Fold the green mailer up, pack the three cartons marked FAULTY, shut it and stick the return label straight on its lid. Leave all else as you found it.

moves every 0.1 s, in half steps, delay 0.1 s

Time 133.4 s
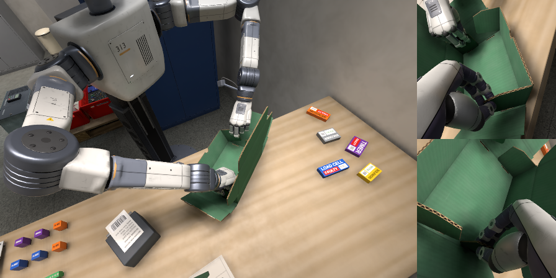C552 R493668317507597477560514579000t514537624i522549625m506550623r490543556l478542551e416565294 L510660378499600497535503594000t518455621i522443622m504442621r491468573l480466566e529577474

hold
Ri497484492 L511506490503500506500
L520510482505500515500
L524516475507500520500
L523516476508500521500
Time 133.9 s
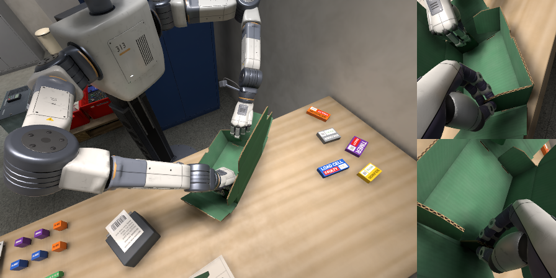C552 R493668317507597477560514579000t514537623i523549625m506550623r490543556l478542551e416565294 L511661377495600499535503594000t518455621i522443622m504442621r491468575l481467568e529580473

L522518478508500521500
L521518480509500524500
L522520483509500524500
L520520486510500527500
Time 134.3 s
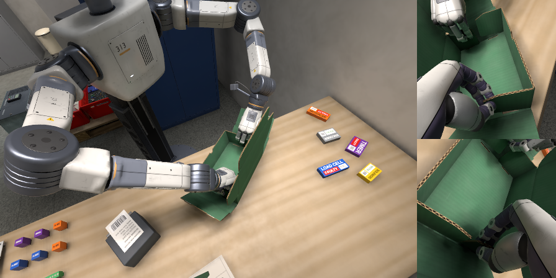C552 R493668317507597477560514579000t514537623i523550625m506550623r490543556l478542551e416565294 L514664373480598504535503594000t517455621i522443622m505441622r491468575l481467568e528587468

L515518490510500527500
L509514493509500524500
L502510497507500516500
Lm500510495r500500504l501500503
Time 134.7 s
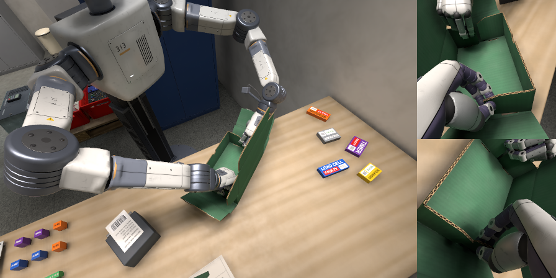C552 R493668317507597477560514579000t514538623i523550625m506550623r490543556l478542551e416565294 L516666371463593509535504594000t517455621i522443622m504441622r491469573l481467567e527594461

Lr500499505
Lr500498507l501500504
Lr500497508
Ll502500503
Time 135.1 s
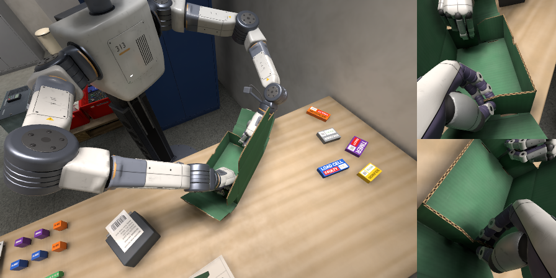C552 R493668317508597477560514579000t514537623i523550625m506550623r490543556l478542551e416565294 L516666371462592510535505594000t517455621i522443622m504441622r491470575l481467570e527594461

Lr499497508
R504502498500500500500
L504514498
hold
R504504498
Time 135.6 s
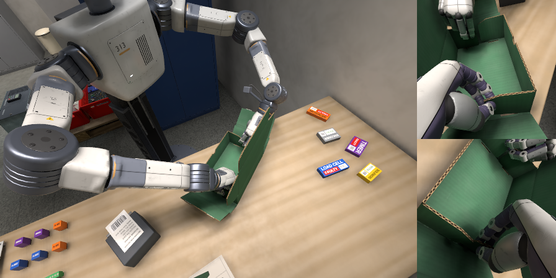C552 R493668317508597477560514579000t514537623i523550625m506550623r490543556l478542551e416565294 L516666371462592509535505594000t517455621i522443622m504442622r491470577l481468572e527594461

R504502498
hold
L501514498
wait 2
Rt504514495i498491496m500497499 L501516498500500496500
Rt500501500i500499500m500499500 L500518500495500488500
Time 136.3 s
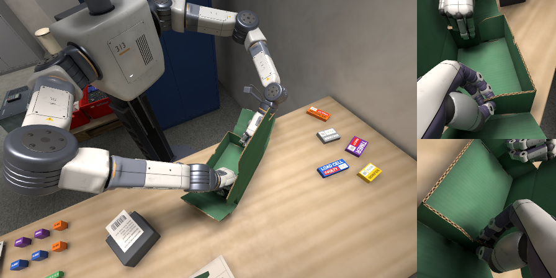C552 R493668317508597477560514579000t514537623i523550625m506550623r490543556l478542551e416565294 L517666371462592509535505594000t517455621i522443622m504442622r491469578l481468572e527594461

Rt500498500i500502500m500502500 L500518500494500490500
R501500498t500496500i500505500m500505500
R500484500502500501500t501491499i499514499m500513500r500499502l500499501e489496496
R498462503t501477499i501529500m500524501r500498506l500500503e479490492 Li499510496
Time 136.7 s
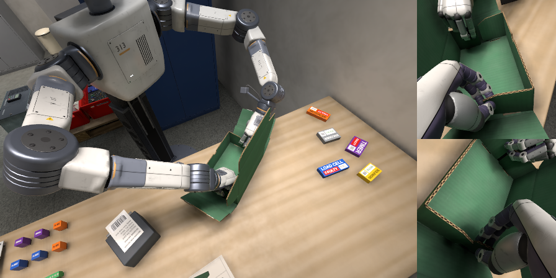C552 R493667317508597477560514579005t514533624i523553625m506554623r490543556l478542551e416565294 L517666371468595505535507593000t517454621i522443622m504441622r491469580l481468573e527594463

R498444503t501469500i500530500m500530502r500499504l500499504e465482489 Lr500499502
R494438499502500501500t500474501i500529500m500529502r500497504l501497504e454492484
R476436477513502498500r500499505l501498505e418518473
R456436453526504495500t500495500i500508500m500509500e387532468
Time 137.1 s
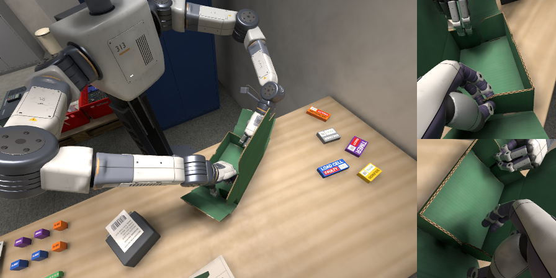C552 R491657318508597478560513579071t515503624i523589626m506588626r490540561l478539556e410563292 L517666371468595505535507593000t517454621i523443622m504441622r491469579l481468573e527594463

R436436432540506491500r500501503
R427434422547506488500r500500502l500500502
R423436418548508489500r500500501
R425444419547508488500
